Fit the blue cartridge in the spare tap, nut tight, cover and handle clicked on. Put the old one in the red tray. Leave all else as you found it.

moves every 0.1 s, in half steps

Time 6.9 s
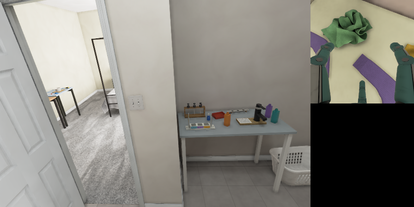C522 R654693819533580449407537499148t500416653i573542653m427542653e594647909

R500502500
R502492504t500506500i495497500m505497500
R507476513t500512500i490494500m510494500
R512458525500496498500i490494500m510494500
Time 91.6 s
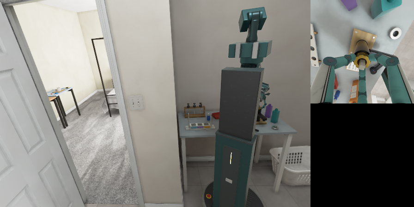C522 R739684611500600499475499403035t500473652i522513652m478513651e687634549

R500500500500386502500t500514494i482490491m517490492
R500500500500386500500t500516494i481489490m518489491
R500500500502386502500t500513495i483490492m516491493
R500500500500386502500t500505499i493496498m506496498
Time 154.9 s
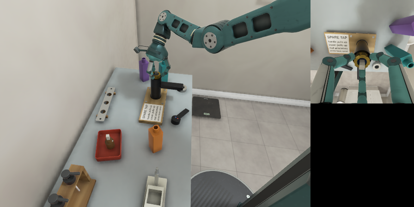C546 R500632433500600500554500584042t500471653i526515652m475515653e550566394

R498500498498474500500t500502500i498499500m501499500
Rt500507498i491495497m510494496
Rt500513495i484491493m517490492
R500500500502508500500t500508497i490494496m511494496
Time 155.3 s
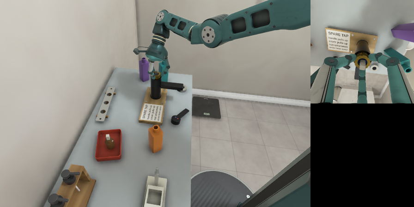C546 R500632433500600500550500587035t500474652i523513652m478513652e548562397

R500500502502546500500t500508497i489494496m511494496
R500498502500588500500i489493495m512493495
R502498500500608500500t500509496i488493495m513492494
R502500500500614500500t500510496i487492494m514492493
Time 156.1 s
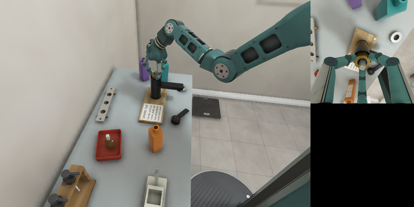C546 R500632433500600500593500462036t500474652i523513652m477513652e559583378

R500498500502566500500t500499500i501501500m499501500
R500500500502518500500t500498500i502501500m499501500
R502500500500460500500t500498500i502501500m498501500
R502500500500414498500t500495500i504503500m495503500
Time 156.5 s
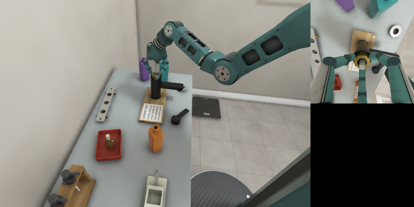C546 R500632433500600500593500463042t500471652i526515652m475514653e559584376

R500500502500390498500t500495500
R500502502500386500500
R500500502500386500500
R500500500500386500500t500503500i498499500m503498500
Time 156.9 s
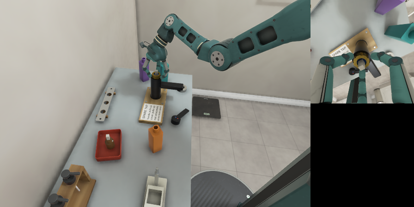C546 R500632433501600501590499543050t500466652i529517652m471517653e556577386

R498498500498386500500t500505500i496498500m505497500
R498498500498394500500
R498498500498432500500t500505500i496498500m505497500
R500500500500482500500t500502500i499499500m501499500
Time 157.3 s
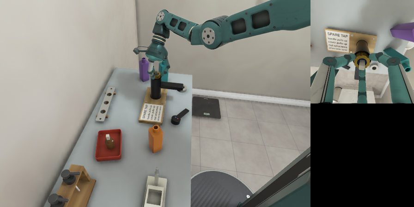C546 R500632433500600500550500587039t500472652i525514652m476514653e548563396

R502500500500542500500t500508497i490494496m511494495
R502500500502588500500t500516493i480489490m521488489
R502500500500610500500t500517493i480489490m522488489
R500498500500614502500t500515494i483490492m519489491
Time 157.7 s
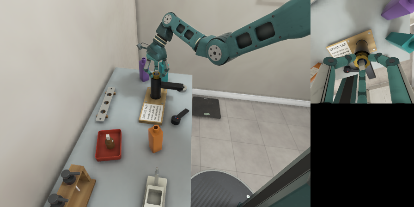C546 R500632433501600500591499542035t500473652i522513651m478513652e554574389

R500498500500614502500t500517493i481489490m520488489
R500498500502614502500t500513495i485491493m516490492
R500498500502612500500t500505499i495497498m506497498
R500498500500606502500t500499500i501500500m499500500
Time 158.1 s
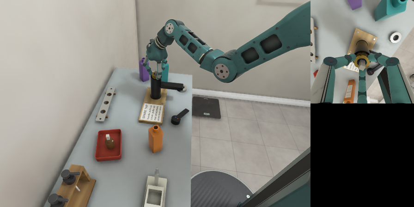C546 R500632433500600500593500463036t500473652i522513651m477513652e559583378

R498498500500568502500t500499500i501501500
R500500500500520500500t500498500i502501500m499501500
R500500500500458498500t500498500m499501500
R500502500500412498500t500495500i504502500m496503500
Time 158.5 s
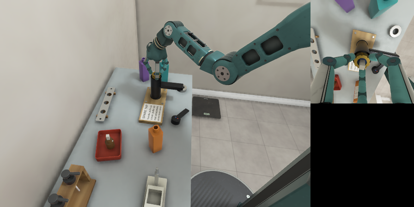C546 R500632433500600501593500464041t500470652i524514652m475514652e559584376

R500500502500390500500m495503500
R500500500500386500500i504502501
R500500500500386500500
R500500502500388500500t500503500i499499501m503498500
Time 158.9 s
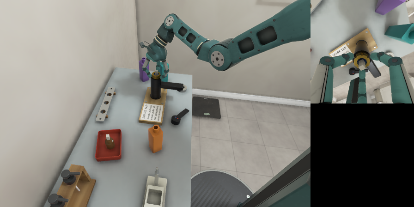C546 R500632433500600501590499543050t500467652i528516652m471517652e556577386

R500500502498388500500t500504500i496498500
R500500500498394500500t500504500m504498500
R498498500500432500500t500504500i495497500m504498500
R500498498500482500500t500502500i499500500m501499500
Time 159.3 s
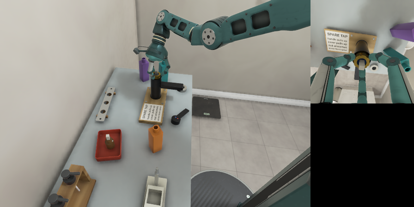C546 R500632433500600501550500587040t500471652i524514652m475514652e548563396

R502500500500542500500t500508497i490494496m510494496
R502500500500588500500t500516494i480488490m521488490
R502500500500610500500t500518493i478487489m522487489
R500500500500614502500t500520491i477486487m523487487
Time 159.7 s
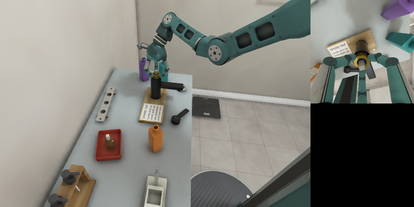C546 R500632433500600500591499542035t500473652i522512651m478513651e554574389

R500498500500614502500m523487487
R500498498502612500500t500514494i483490491m517490491
R500498500502612500500t500505499i494496498m506496498
R500498500500606502500t500499500i501500500m499500500
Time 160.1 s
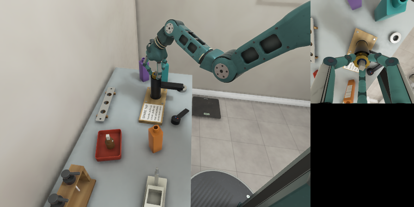C546 R500632433501600500593500463036t500473652i522513652m477513652e559583378

R498498500500568502500t500498500i501501500
R498500500500518500500t500498500i502501500m499501500
R500500500500460500500t500498500m499501500
R500500500500414498500t500496500i504503500m496502500
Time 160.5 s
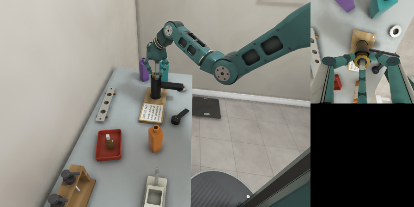C546 R500632433500600500593500463041t500470652i524514652m475514652e559584376

R502500500500390498500i505503500m496503500
R500500500500386500500t500497500
R500502502500386500500
R500500502498386500500t500502500i498499500m502499500
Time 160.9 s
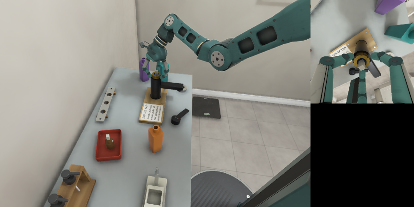C546 R500632433501600501590499543050t500467652i529517652m471516652e556577386

R498500502498386500500t500504500i496498500m504498500
R498498500500396500500
R498498498500434500500t500504500i496498500m504498500
R500498498498474500500t500504500i496498500m504498500
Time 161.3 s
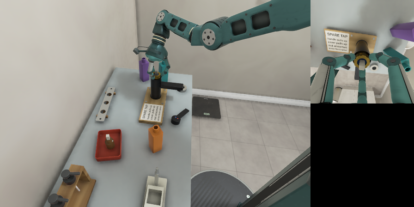C546 R500632433500600501550500587040t500471652i525514652m475514652e548564396

Rt500503499i496498499m504498499
R502500500t500514495i482490492m518490492
R500500502502508500500t500523489i471483482m529483482
R500500502502546500500i471483482
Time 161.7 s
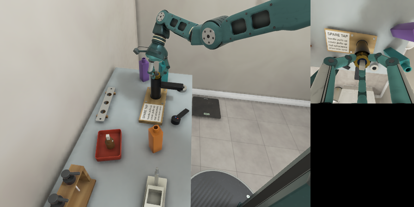C546 R500632433500600501554499584034t500474651i522513651m478513651e548563396

R500500500500582500500t500520491i475485485m525485485
R500498500500580502500t500518492i477487487m524486487
R500498500500556502500t500517492m523487487
R500498500500542500500t500517493i478487488m522487488
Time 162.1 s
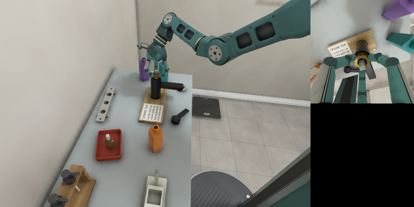C546 R500632433500600500588500548034t500474651i522513651m478513651e554574389

R500498500500538500500i479488488
R500498500502536500500
R500498500502542500500t500516493i479488489m521488489
R502498500500568500500
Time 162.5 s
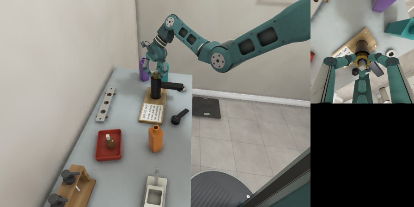C546 R500632433500600500598500519034t500474651i522513651m478513651e557578384

R502498500500596500500t500512495i484491492m516491492
R502498500502608500500t500504499i495497498m506497498
R500498500502604502500t500499500i501500500m499500500
R500500500500568502500t500499500i501501500
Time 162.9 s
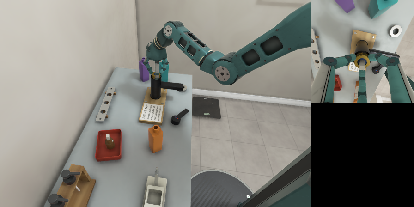C546 R500632433500600501586501449038t500473652i524514652m476514652e559584376

R500500502500520500500t500498500i501501500m499501500
R502502502500460498500t500498500i501501500m499501500
R502502500500412498500t500496500i504502500m496502500
R502502500500390500500t500496500i505503500m495503500
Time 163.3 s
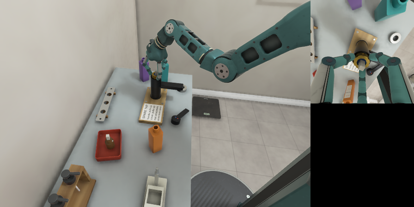C546 R500632433501600501599499483044t500469652i526515652m474515652e559583378

R500500500500386500500t500496500
R500500500498388500500
R498498502498388500500t500502500i498499500m502499500
R498498502500386500500t500504500m504498500
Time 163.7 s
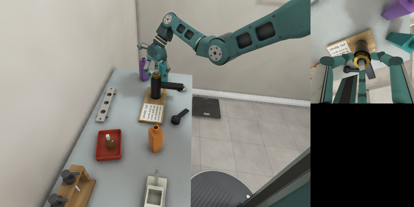C546 R500632433500600501580499560048t500468652i528516652m471517652e554574389

R498500500500394500500i497498500
R498500498498432500500t500504500i497498500m504498500
R500498498498482500500t500504500m504498500
R502500500500542500500i497498500
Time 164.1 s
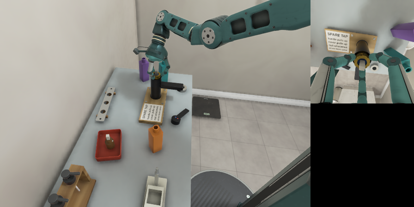C546 R500632433500600500554500584040t500472652i525514652m476514652e548563396

R502500502502588500500t500504499i495497498m506497498
R502500500502610500500t500516494i481489491m520488490
R500500500500614502500t500526487i470483481m531482480
R500500500500614502500i471483482m529483481
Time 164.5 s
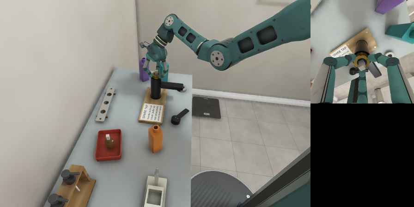C546 R500633433500600500597500523034t500474652i522512651m478512651e556577386

R500498500500614500500t500518492i479488489m521488489
R500498500502614500500t500506498i493496497m507496497
R500498500502604502500t500499500i501501500m499500500
R500498500502568502500t500498500i502501500m499501500
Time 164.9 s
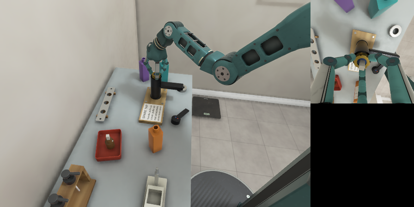C546 R500632433500600500586500449038t500472652i523513651m477513652e559584376

R500500502500520500500t500498500i502501500m499501500
R500500502500460498500t500498500i502501500m499501500
R500500500500412498500t500496500i504502500m496502500
R500500500500390500500t500496500i504502501m495503500
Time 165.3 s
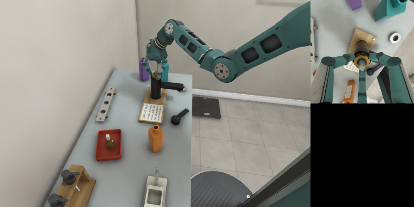C546 R500632433501600501598499482044t500469652i526515651m474515652e559583378

R500502500498386500500i504502501m495503500
R500500500498386500500m497501500
R500500502498386500500t500502501i499499501m502499501
R500500502500386500500t500504500i497498500
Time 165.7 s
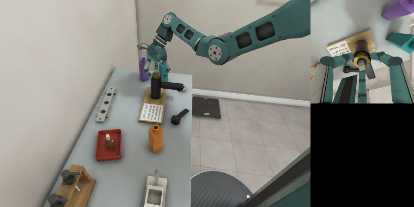C546 R500633433501600501579499561049t500468652i528516652m471517652e554574389

R500498500500394500500t500504500i496498500m504498500
R498498498498434500500t500505500i496497500m505497500
R498498498498482500500t500505500i496498500m505497500
R500500500500542500500t500508497i490494496m511494496
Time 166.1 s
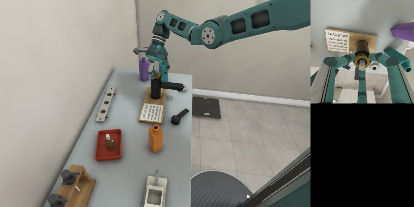C546 R500632433500600500554500584038t500472653i524514652m476514653e548563396

R502500502502588500500t500516493i480488489m521488489
R502500500502610500500t500517492i480488489m521488488
R502498500500614502500t500515494i482489491m519489490
R502498500500614502500t500516493i480489490m520488489
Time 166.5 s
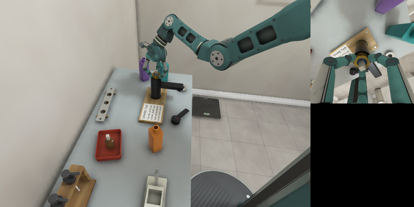C546 R500633433501600500597500522035t500474652i522513651m478513651e556577386

R502498500502612502500t500513495i484491493m516491493
R500498500502612500500t500505498i495497498m506497498
R500498500502606500500t500499500i501500500m499500500
R500498500502568502500t500499500i501501500
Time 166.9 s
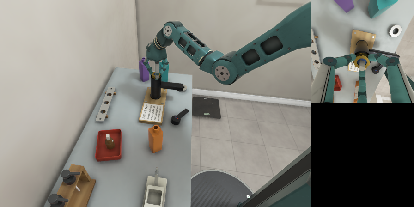C546 R500633433500600500586500449038t500472652i523513652m476514652e559584376

R500498500502518502500t500498500i502501500m499501500
R500500500500460500500t500498500i502501500m499501500
R500500500500418498500t500496500i503502500m497502500
R500500502500422500500t500497500
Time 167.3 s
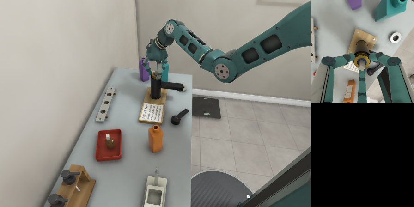C546 R500632433500600501598500479044t500469652i526515652m474515652e559583377

R500500502500446500500
R500500500498458500500t500499500i502501500m498501500
R500500498498462500500t500499500i502501500m498501500
R500500500500464500500i502501500
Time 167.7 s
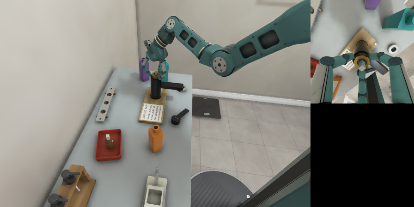C546 R500632433500600500600500510048t500467652i528516652m472516652e558580382

R500500500500458500500t500499500
R500500500500432498500
R502500500500406498500t500502500i499499500m502499500
R500500502500390500500t500504500i497498500m504498500
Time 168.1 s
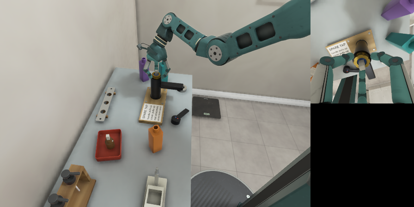C546 R500633433500600501580499560048t500468652i528516652m472516652e554574389

R498498502498394500500
R498498500498432500500t500504500i497498500m504498500
R500498498t500504500i497498500m504498500
R502500496500496500500t500499500
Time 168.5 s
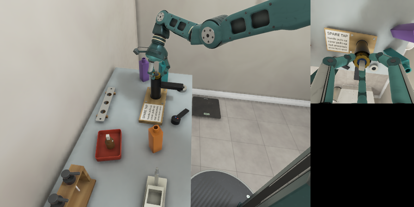C546 R500632433500600500549500587039t500472652i524514652m476514652e548563396

Rt500504499i495497499m506497498
Rt500516494i481489491m520489490
Rt500526488i470482481m531482480
Rt500525488i469482480m530483480
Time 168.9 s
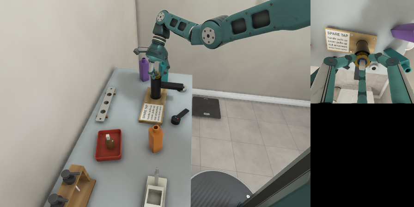C546 R500632433500600500549500587034t500474651i522513651m479512651e548563396

R500500502500526500500t500519491i476486486m524486486
R500500502500568500500t500512495i484491492m517491492
R500500502502600500500t500513495i484491492
R500500502502614500500t500515494i481489491m519489490
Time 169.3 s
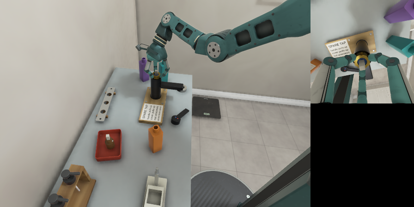C546 R500632433501600501586499551034t500474651i522513651m479512651e553572390

R500500502500614502500t500517493i479488489m521488488
R500500502500614502500t500518492i478488488m522487487
R500500502502612500500t500509497i489494495m512493495
R500500502502612500500t500499500i500500501m500500501
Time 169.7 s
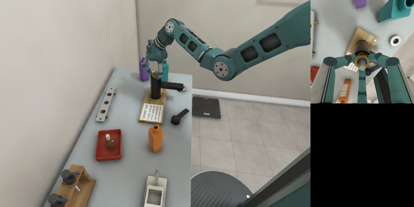C546 R500633433501600500596499472035t500474652i522513651m478513652e559582379

R500500502502588502500i501501500m499500500
R500500502500546502500t500498500i501501500m499501500
R500502502498488498500t500498500i502501499m499501499
R500502502500434498500t500497500i502501500
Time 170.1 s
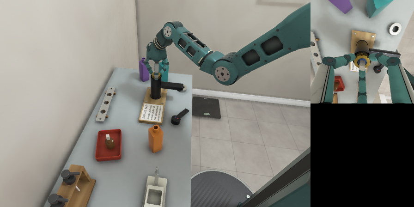C546 R500632433501600500589500455040t500471652i524514651m475514652e559584376

R500502500500400498500t500497500i503502500m497502499
R500502500500388500500
R500498500498384500500
R500498500498384500500t500499500i502501500m498501500
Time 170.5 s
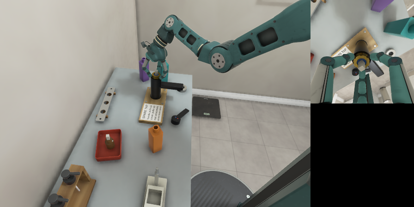C546 R500633433501600501594499533046t500468652i527516652m473516651e557578384

R498500500498388500500t500503501i497498501m502499501
R498500500498390500500i497498501
R498498500498412500500t500504501
R500498500498452502500t500501500i497498500m503498500
